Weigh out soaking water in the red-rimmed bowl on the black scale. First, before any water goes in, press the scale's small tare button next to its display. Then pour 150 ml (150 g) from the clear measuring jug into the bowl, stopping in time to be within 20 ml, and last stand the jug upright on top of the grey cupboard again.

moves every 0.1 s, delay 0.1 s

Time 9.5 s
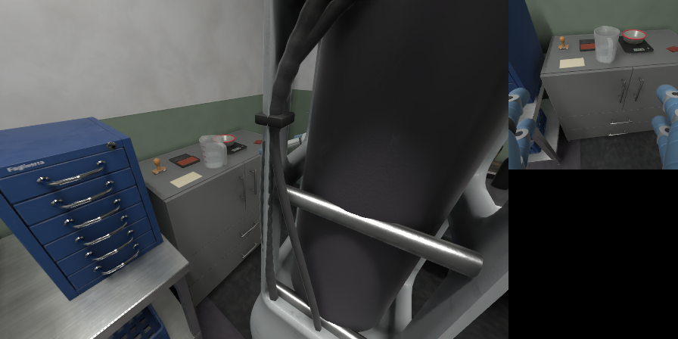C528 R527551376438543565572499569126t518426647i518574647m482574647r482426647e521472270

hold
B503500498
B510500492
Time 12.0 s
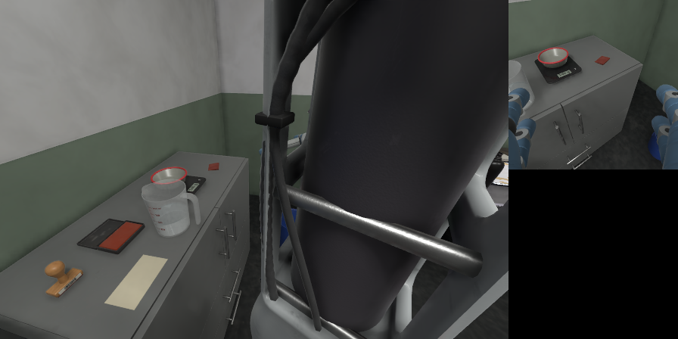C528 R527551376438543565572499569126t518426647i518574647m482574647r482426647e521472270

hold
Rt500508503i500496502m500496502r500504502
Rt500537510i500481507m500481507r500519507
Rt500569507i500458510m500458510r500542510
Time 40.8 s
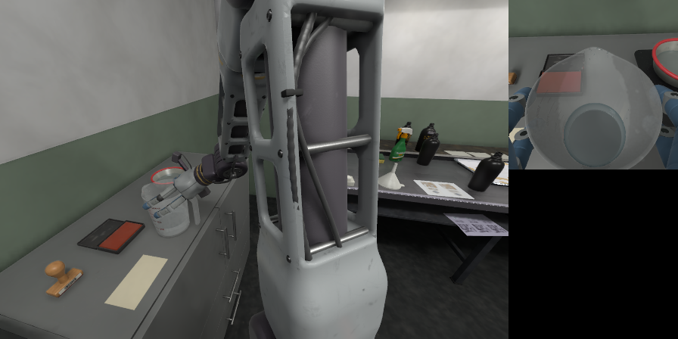C528 R441584367419557517521500598117t519433647i518566646m482563647r482438647e514475300

Rt500494500i500507501m500508500r500492500
Rt499497500i500504501
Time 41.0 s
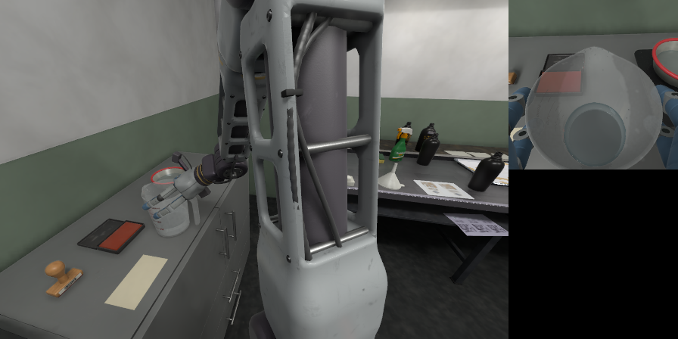C528 R441584367419557517521500598123t519430647i518569646m482567647r482434647e514475300

hold
Rt499502500
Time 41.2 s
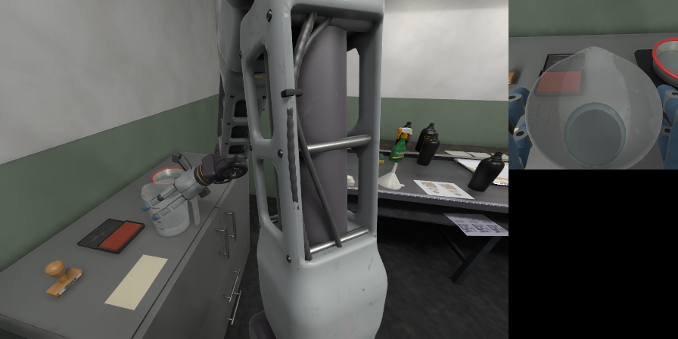C528 R441584367419557517521500598126t519428647i518572647m482571647r482430647e514475300

Rt500500499m500501500r500499500
R503498499t500496499i500504499m500504499r500495499
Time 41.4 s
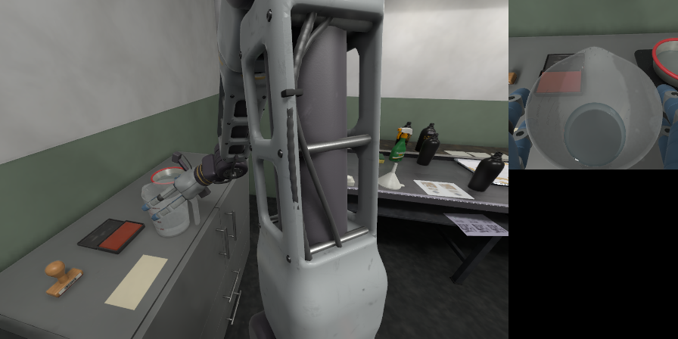C528 R441584367419557517521500598126t518429647i518572647m482571647r482429647e514475300

R507494498t500492497i500507497m500508497r500492497
R514487497t500490496i500509495m500510496r500490495
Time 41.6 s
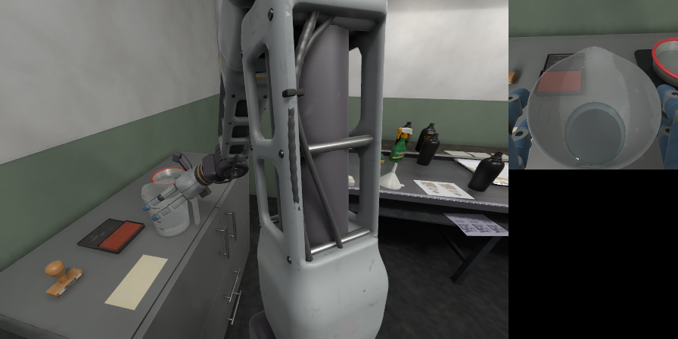C528 R442584366419557517521500598126t518426646i518574647m482573646r482426646e514475300

R521481496500500501500i500507496m500507496
R527475494
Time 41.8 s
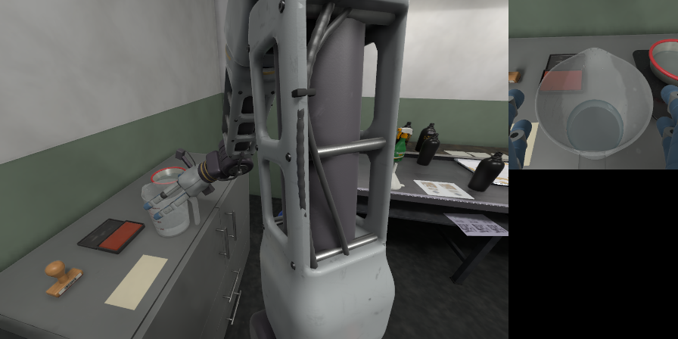C528 R445580366419556517521500598126t518420643i518579644m482579644r482421644e516475297

R531471493
R535467492
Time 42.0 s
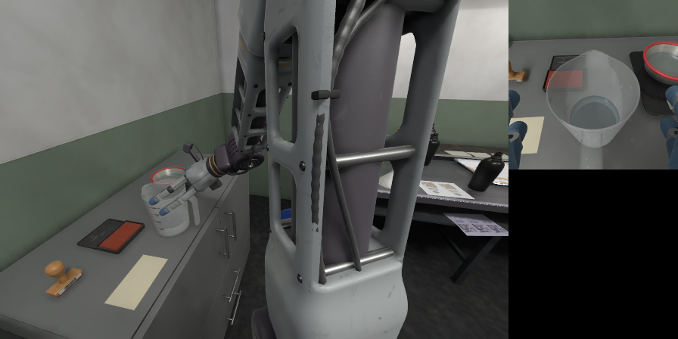C528 R452575364419556517521500598126t518418642i518581642m482581642r482418642e519473291

R536465492
R533467492
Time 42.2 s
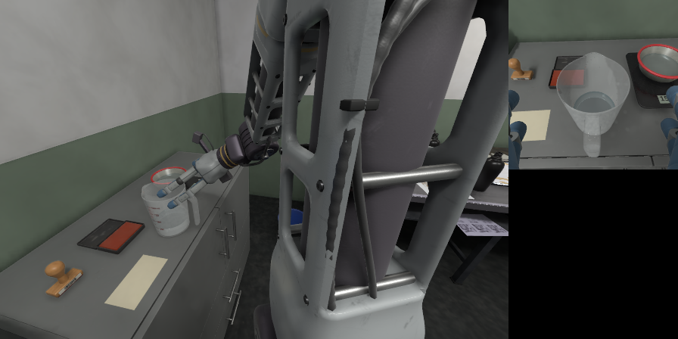C528 R460567363419556517521500598126t518418642i518582642m482581642r482418642e523472282

R528472494
R520480496
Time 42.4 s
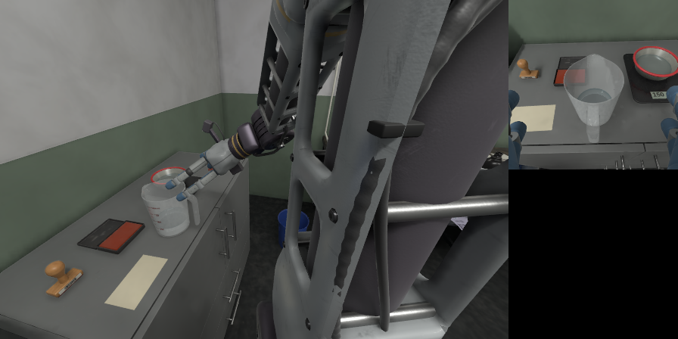C528 R467560361419556517521500598126t518418642i518582642m482582642r482418642e524472274

R512487497
R505494499
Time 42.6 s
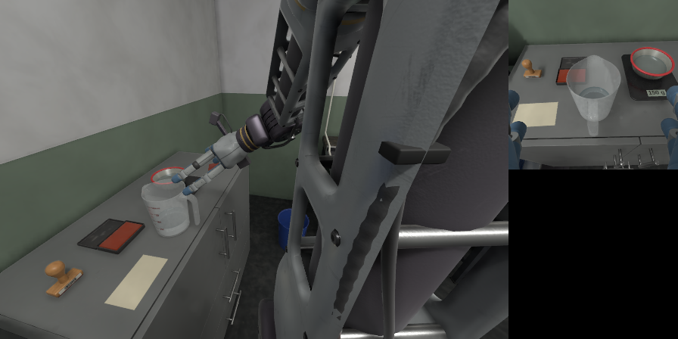C528 R470557360419556517521500598126t518418642i518582642m482582642r482418642e524472269

R502498500
hold
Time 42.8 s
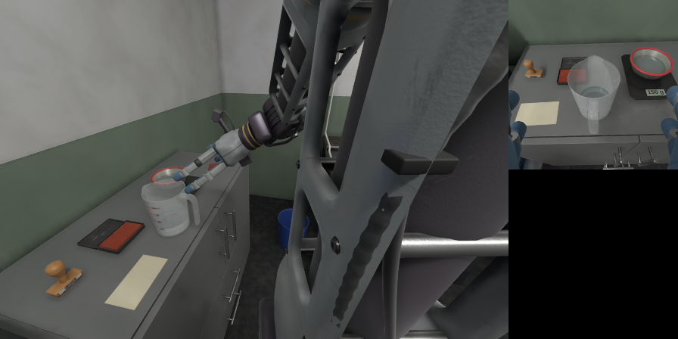C528 R471556360419556517521500598126t518418642i518582642m482582642r482418642e524472268

hold
hold
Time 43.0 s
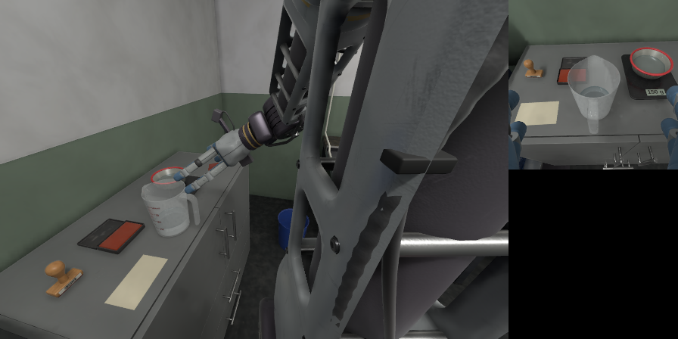C528 R471556360419556517521500598126t518418642i518582642m482582642r482418642e524472268

hold
hold
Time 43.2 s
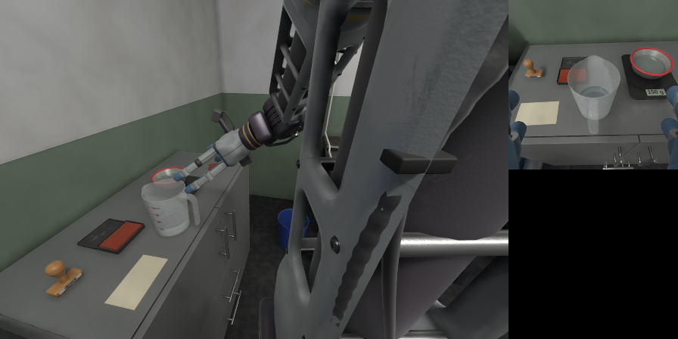C528 R471556360419556517521500598126t518418642i518582642m482582642r482418642e524472268

hold
hold
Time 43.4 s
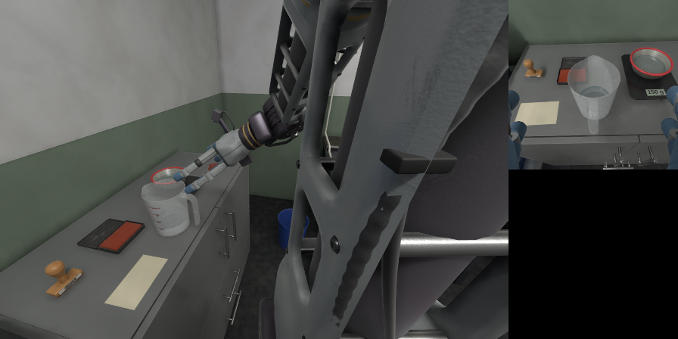C528 R471556360419556517521500598126t518418642i518582642m482582642r482418642e524472268

hold
hold
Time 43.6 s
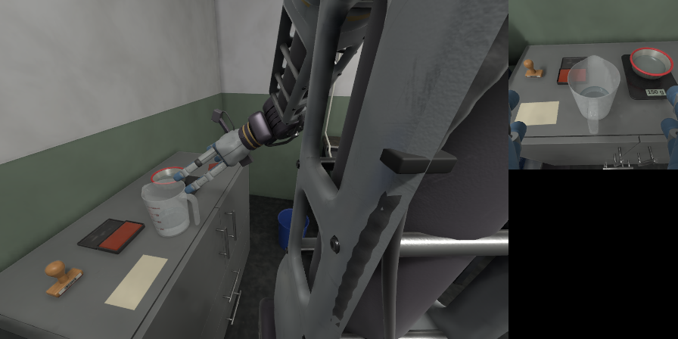C528 R471556360419556517521500598126t518418642i518582642m482582642r482418642e524472268

hold
hold
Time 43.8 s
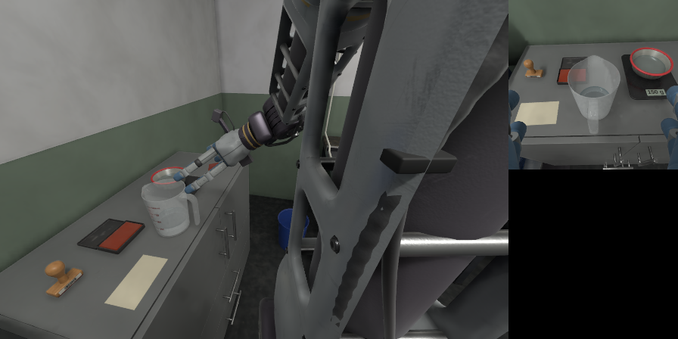C528 R471556360419556517521500598126t518418642i518582642m482582642r482418642e524472268

hold
hold
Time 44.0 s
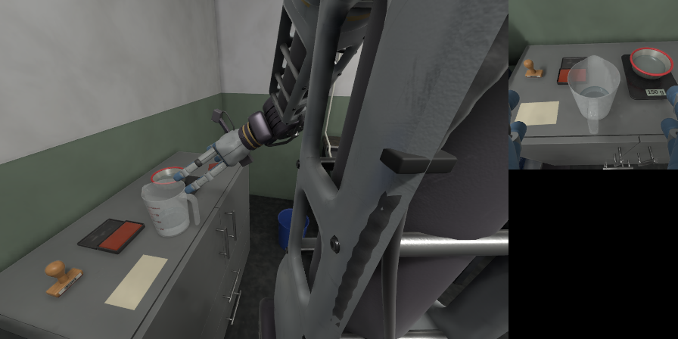C528 R471556360419556517521500598126t518418642i518582642m482582642r482418642e524472268

hold
hold
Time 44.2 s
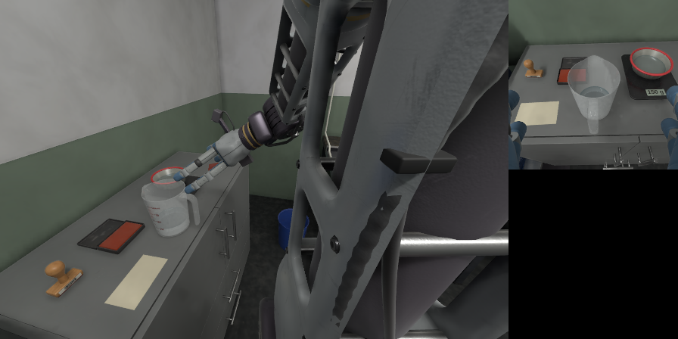C528 R471556360419556517521500598126t518418642i518582642m482582642r482418642e524472268

hold
hold
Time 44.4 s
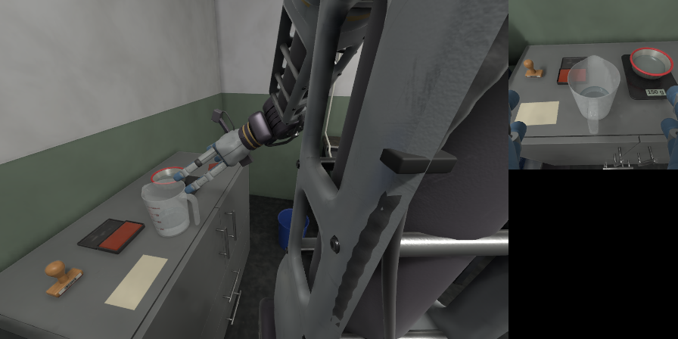C528 R471556360419556517521500598126t518418642i518582642m482582642r482418642e524472268

hold
hold
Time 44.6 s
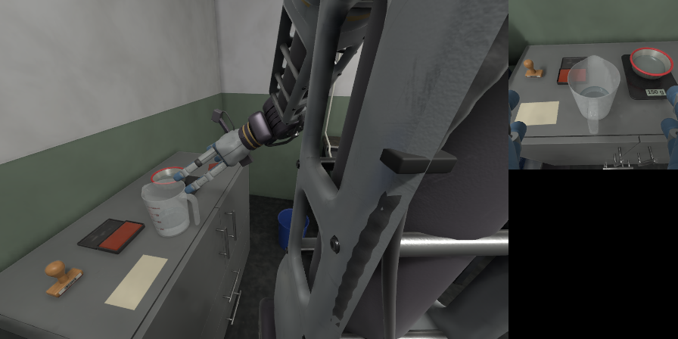C528 R471556360419556517521500598126t518418642i518582642m482582642r482418642e524472268

hold
hold
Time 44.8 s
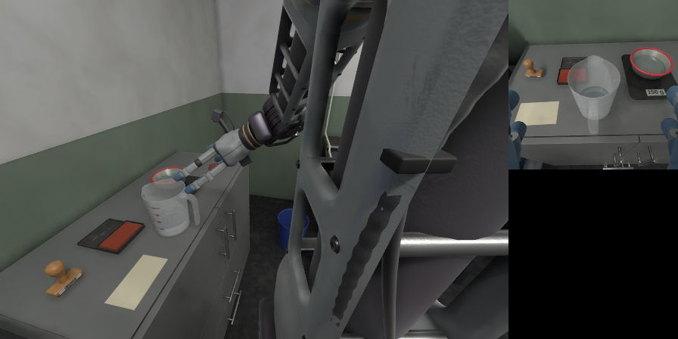C528 R471556360419556517521500598126t518418642i518582642m482582642r482418642e524472268

hold
hold
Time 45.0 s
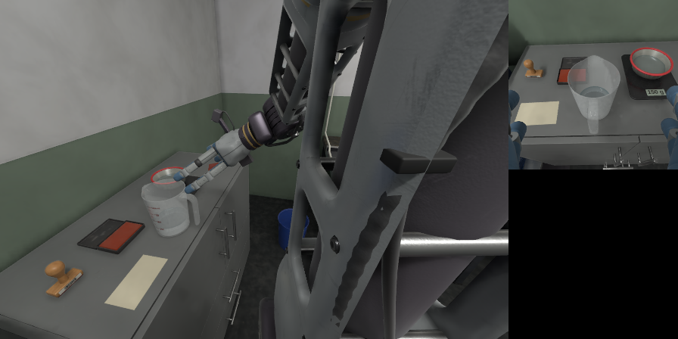C528 R471556360419556517521500598126t518418642i518582642m482582642r482418642e524472268

hold
hold
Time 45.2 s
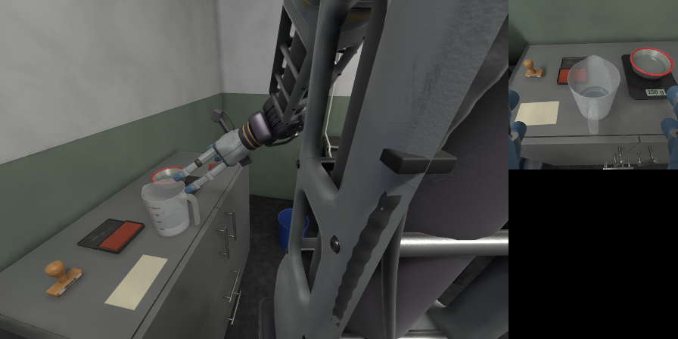C528 R471556360419556517521500598126t518418642i518582642m482582642r482418642e524472268

hold
hold
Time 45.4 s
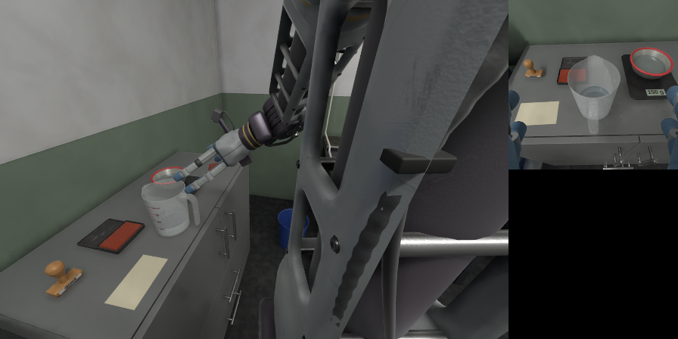C528 R471556360419556517521500598126t518418642i518582642m482582642r482418642e524472268

hold
hold
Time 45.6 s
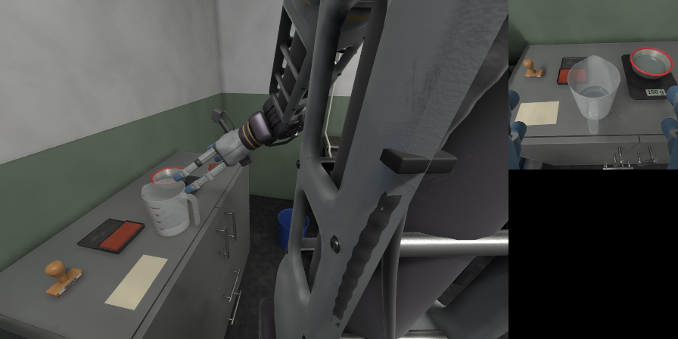C528 R471556360419556517521500598126t518418642i518582642m482582642r482418642e524472268

hold
hold
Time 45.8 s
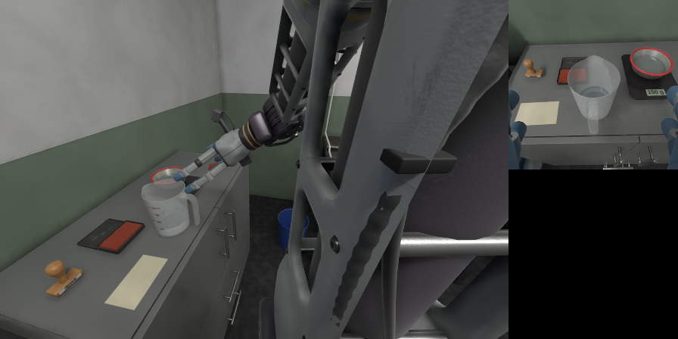C528 R471556360419556517521500598126t518418642i518582642m482582642r482418642e524472268

hold
hold
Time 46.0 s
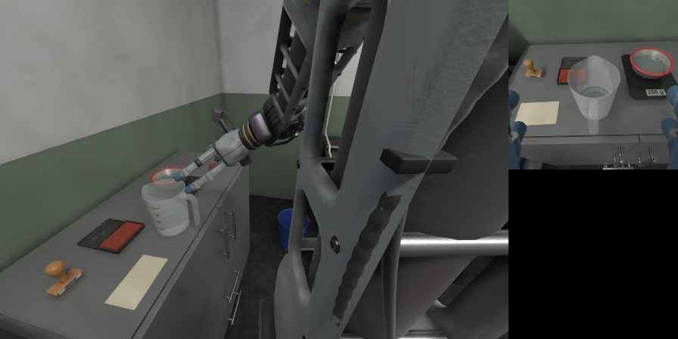C528 R471556360419556517521500598126t518418642i518582642m482582642r482418642e524472268

hold
hold
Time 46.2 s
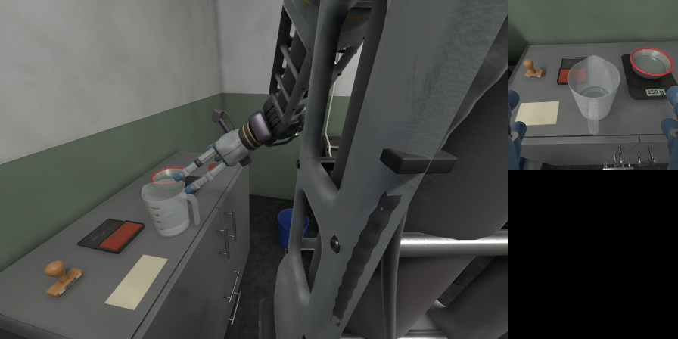C528 R471556360419556517521500598126t518418642i518582642m482582642r482418642e524472268

hold
hold
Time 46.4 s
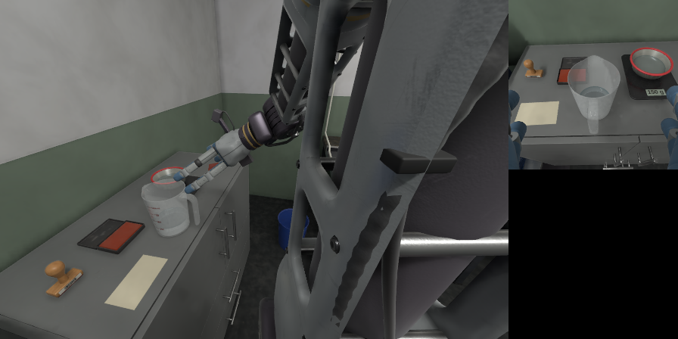C528 R471556360419556517521500598126t518418642i518582642m482582642r482418642e524472268

hold
hold
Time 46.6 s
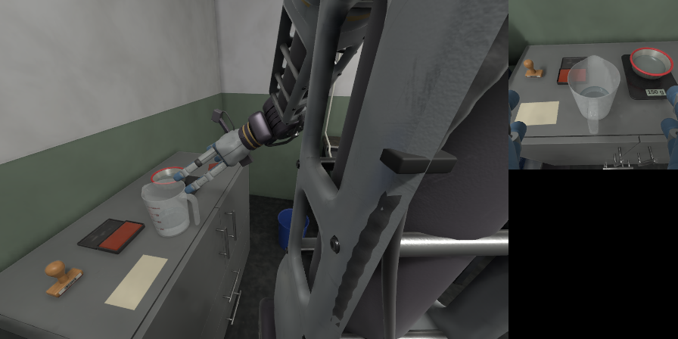C528 R471556360419556517521500598126t518418642i518582642m482582642r482418642e524472268

hold
hold
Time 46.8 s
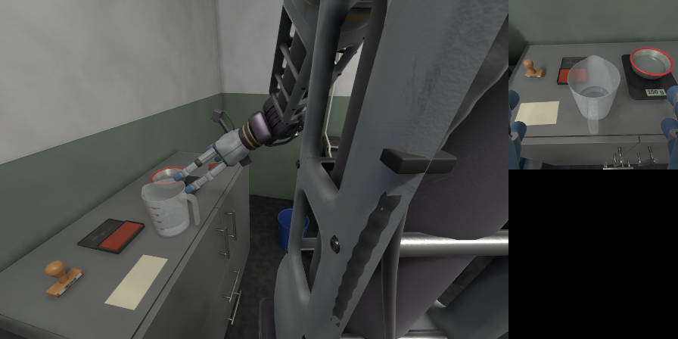C528 R471556360419556517521500598126t518418642i518582642m482582642r482418642e524472268

hold
hold
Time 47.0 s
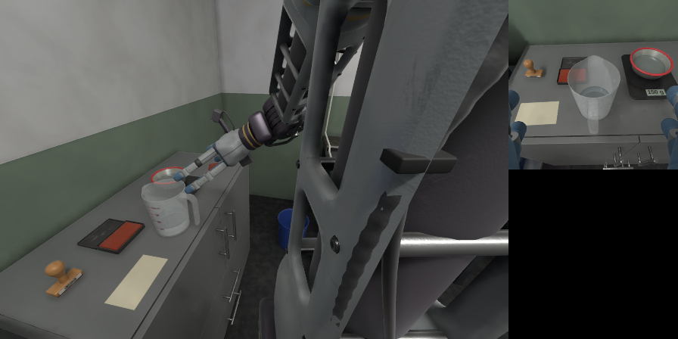C528 R471556360419556517521500598126t518418642i518582642m482582642r482418642e524472268

hold
hold
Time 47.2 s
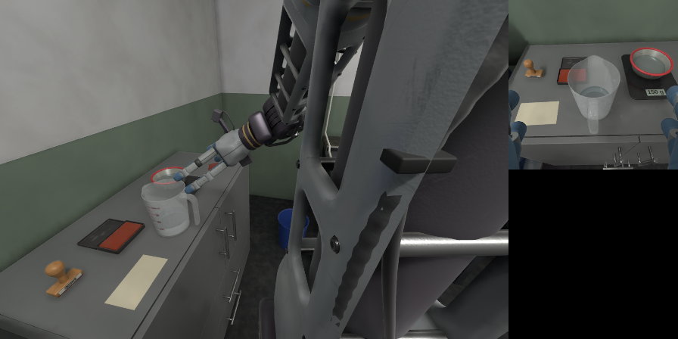C528 R471556360419556517521500598126t518418642i518582642m482582642r482418642e524472268

hold
hold
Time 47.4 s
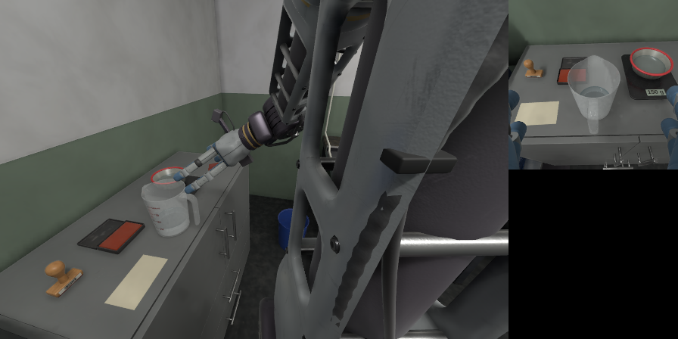C528 R471556360419556517521500598126t518418642i518582642m482582642r482418642e524472268

hold
hold
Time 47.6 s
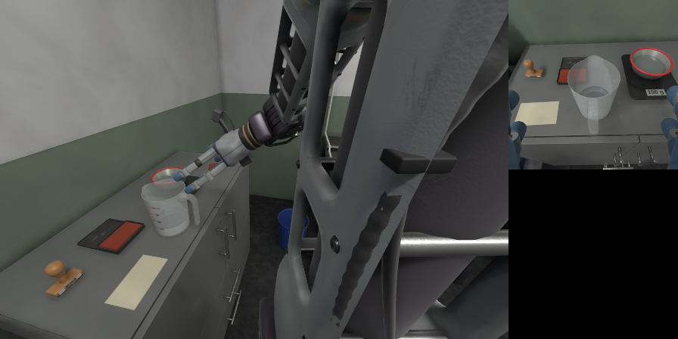C528 R471556360419556517521500598126t518418642i518582642m482582642r482418642e524472268

hold
hold
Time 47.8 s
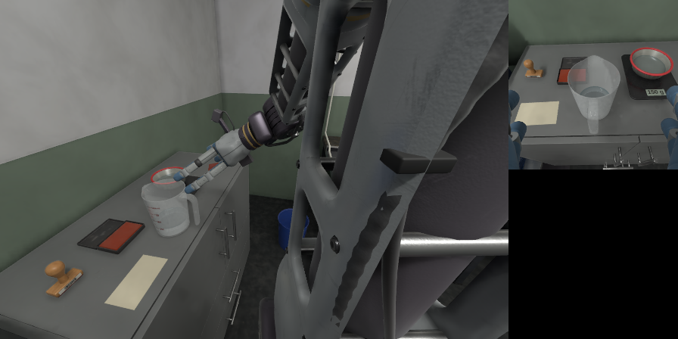C528 R471556360419556517521500598126t518418642i518582642m482582642r482418642e524472268

hold
hold
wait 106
done
